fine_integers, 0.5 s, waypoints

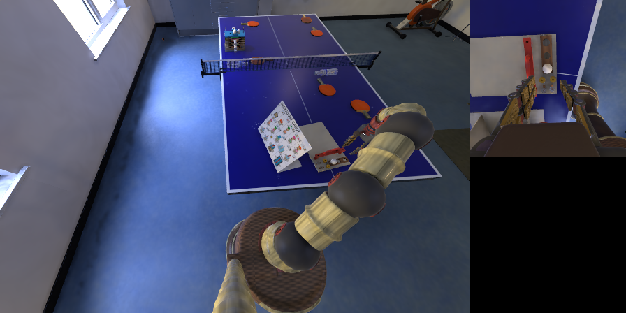R 532 -559 216, 0 1 -100, -98 -20 0, 54. Base. Head -3 60. Camera 45 180 1039, 49 -2 -87, -5 -100 0
53202,-55927,21596,-24254,19886,61,5370,0,0,0,-497,10519

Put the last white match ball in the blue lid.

53369,-55861,4527,-24274,19886,-45,5370,6,-24,2,-499,10521
